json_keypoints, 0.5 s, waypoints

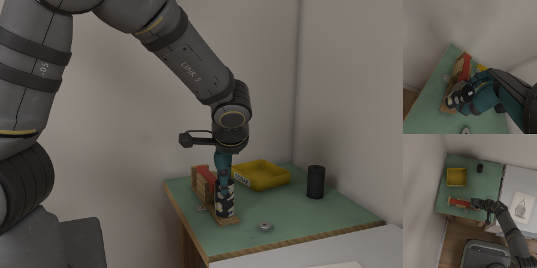R 422 175 78, 0 0 -100, 38 92 0, 39, tips 13 13 104, 20 65 105, 5 65 105. Base. Camera 166 -474 388, 30 91 -28, 95 -31 -2
{"arm": {"points": [421.9, 175.6, 197.7, 410.7, 148.0, 77.8, 433.4, 202.4, 77.6], "thumb": [12.6, 13.4, 104.4], "index": [20.4, 64.9, 105.3], "middle": [5.4, 65.0, 105.0]}, "base": [0.0, 0.0, 0.000]}

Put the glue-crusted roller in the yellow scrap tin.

{"arm": {"points": [422.6, 176.4, 197.3, 415.7, 159.1, 77.4, 429.7, 192.9, 77.3], "thumb": [13.7, 27.0, 102.6], "index": [19.2, 55.1, 104.5], "middle": [5.5, 58.0, 104.4]}}
